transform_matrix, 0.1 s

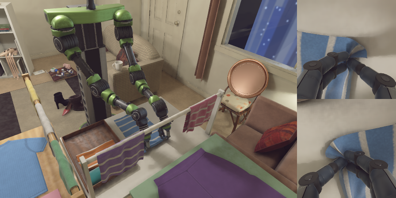R 765 -42 30, 3 0 -100, -100 9 -3, 0, tips 0 -9 146, 12 4 147, -12 5 147. L 769 116 31, 3 0 -100, 100 3 3, 0, tips 0 10 146, 12 -5 147, -12 -6 147. Base. Camera 1385 -536 1004, -63 50 -59, 60 80 5
right matrix: -0.089 -0.996 0.031 0.765 -0.996 0.089 0.002 -0.042 -0.004 -0.031 -1.000 0.030; gripper: 0.000; thumb: 0.000 -0.009 0.146; index: 0.012 0.004 0.147; middle: -0.012 0.005 0.147
left matrix: -0.032 0.999 0.032 0.769 0.999 0.032 0.000 0.116 -0.001 0.032 -0.999 0.031; gripper: 0.000; thumb: 0.000 0.010 0.146; index: 0.012 -0.005 0.147; middle: -0.012 -0.006 0.147
base: 0.000 0.000 0.000

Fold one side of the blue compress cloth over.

right matrix: -0.088 -0.990 0.110 0.752 -0.996 0.089 0.004 -0.044 -0.013 -0.110 -0.994 0.054; thumb: 0.000 0.015 0.133; index: 0.012 -0.015 0.138; middle: -0.012 -0.013 0.138
left matrix: -0.032 0.993 0.111 0.757 0.999 0.032 0.002 0.117 -0.002 0.111 -0.994 0.054; thumb: 0.000 -0.013 0.133; index: 0.012 0.012 0.138; middle: -0.012 0.013 0.137
